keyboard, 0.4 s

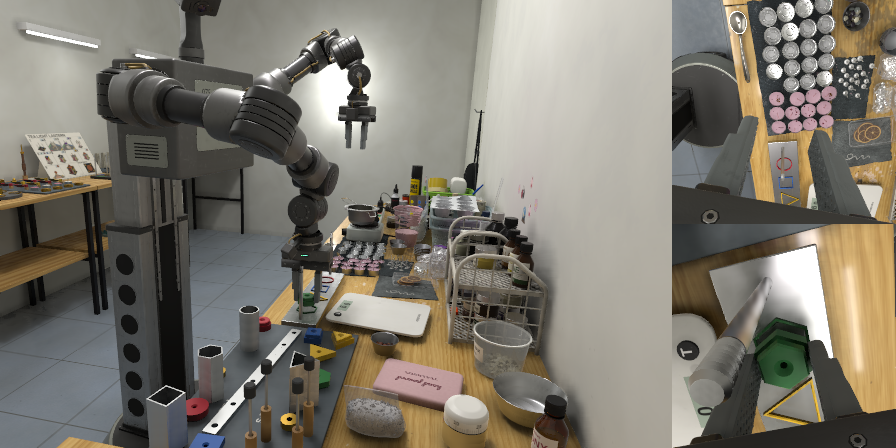R -53 413 976, 1 100 0, -98 1 20, 37. L 66 91 1444, 0 100 0, 87 0 -49, 40. Base. Camera 461, 1 24 97, 100 -4 0

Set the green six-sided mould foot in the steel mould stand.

R> d1 f11 s1 j1 x10
